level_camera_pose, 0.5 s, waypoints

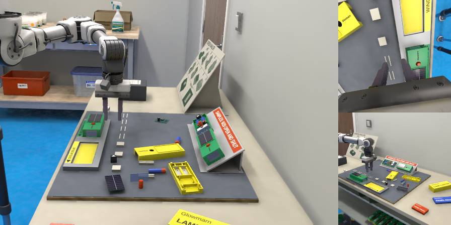R -167 431 1146, 0 100 1, -100 0 -10, 34. Base. Camera 1346, 2 33 94, 100 -5 0
R458608537500600501400500490034 B500500500

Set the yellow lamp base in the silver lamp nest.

R492608500500600500401500483068
